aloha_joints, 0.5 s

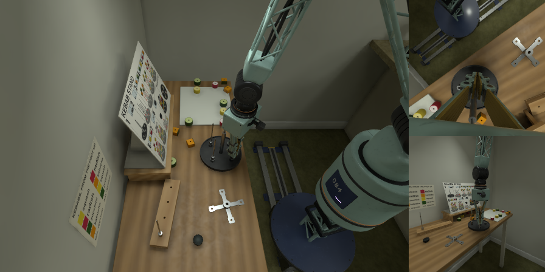R joints 26 35 134 1 11 -152, 513 -237 78, 0 0 -100, 82 57 0, 3. Torso joints 158. Base. Camera 821 286 874, -20 -61 -77, -96 26 5
[0.458, 0.616, 2.346, 0.013, 0.185, -2.649, 0.02, 0.158, 0.000, 0.000, 0.000]

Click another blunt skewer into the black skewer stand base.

[0.458, 0.646, 2.348, 0.015, 0.152, -2.651, 0.00, 0.157, 0.000, 0.000, 0.000]
